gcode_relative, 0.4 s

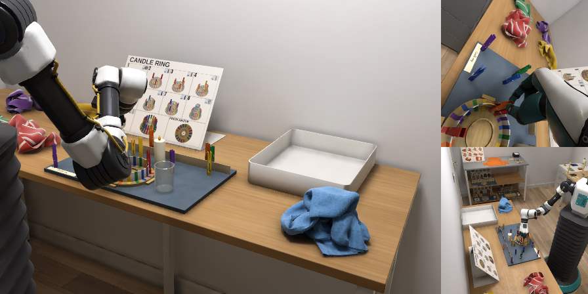R 470 -280 110, 12 -8 -99, 70 71 3, 0, tips 16 38 123, 16 54 125, 7 45 63, -10 43 56, -22 42 51. Base. Camera -816 -521 586, 93 -5 -36, -4 -100 3

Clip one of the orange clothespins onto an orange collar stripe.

G91 G1 X-0.4 Y0.3 Z-5.9
M100 (index) 0.2 1.1 0.6
